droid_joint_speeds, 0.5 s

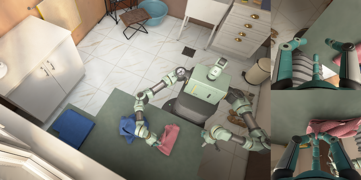R joints 75 35 -62 71 -107 107 30, 577 -144 870, -11 61 -79, -84 37 40, 2, tips 0 -9 147, 9 6 148, -6 5 148. L joints 99 40 -87 123 -118 115 30, 404 156 908, 1 0 -100, 97 -26 1, 59, tips 0 37 147, 32 -18 147, -32 -19 146. Torso joints 244. Base. Camera 903 -171 2183, -44 -23 -87, -47 88 0

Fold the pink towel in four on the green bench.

[-0.01, 0.01, 0.01, -0.02, 0.02, -0.01, -0.04, 0.70, 0.000, 0.000, 0.000, 0.000, 0.000, 0.000, 0.000, 0.000, 0.000, 0.00, 0.00, 0.00, 0.00, 0.00, 0.00, 0.00, 0.59, 0.000, 0.000, 0.000, 0.000, 0.000, 0.000, 0.000, 0.000, 0.000, 0.000, 0.000, 0.000, 0.000]
